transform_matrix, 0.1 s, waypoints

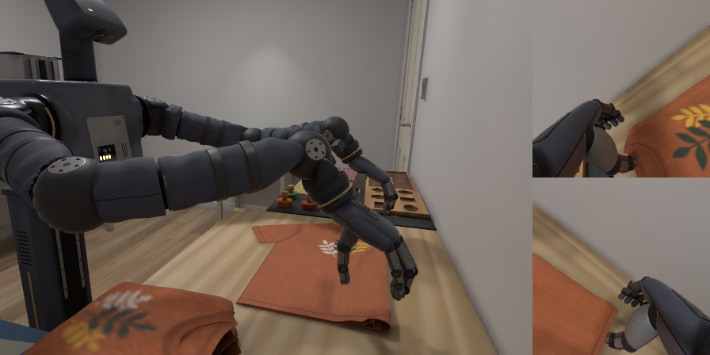R 735 -161 76, 1 0 -100, 100 0 1, 60, tips 15 10 125, 21 84 126, 4 84 126, -12 85 122, -28 87 110. L 735 213 76, 1 0 -100, -100 0 -1, 60, tips 15 -9 125, 21 -84 125, 4 -84 126, -13 -85 122, -28 -87 110. Base. Camera 715 -663 355, -28 93 -24, 96 29 1
right matrix: 0.001 1.000 0.009 0.735 1.000 -0.001 -0.004 -0.161 -0.004 0.009 -1.000 0.076; gripper: 0.060; thumb: 0.015 0.010 0.125; index: 0.021 0.084 0.126; middle: 0.004 0.084 0.126; ring: -0.012 0.085 0.122; little: -0.028 0.087 0.110
left matrix: 0.002 -1.000 0.008 0.735 -1.000 -0.002 0.001 0.213 -0.001 -0.008 -1.000 0.076; gripper: 0.060; thumb: 0.015 -0.009 0.125; index: 0.021 -0.084 0.125; middle: 0.004 -0.084 0.126; ring: -0.013 -0.085 0.122; little: -0.028 -0.087 0.110
base: 0.000 0.000 0.000

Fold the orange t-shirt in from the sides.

right matrix: 0.000 1.000 -0.002 0.710 1.000 0.000 0.004 -0.160 0.004 -0.002 -1.000 0.075; thumb: 0.015 0.009 0.125; index: 0.021 0.085 0.126; middle: 0.004 0.085 0.126; little: -0.028 0.087 0.109
left matrix: 0.000 -1.000 0.000 0.709 -1.000 0.000 0.000 0.212 0.000 0.000 -1.000 0.075; middle: 0.004 -0.085 0.126
base: 0.000 0.000 -0.001
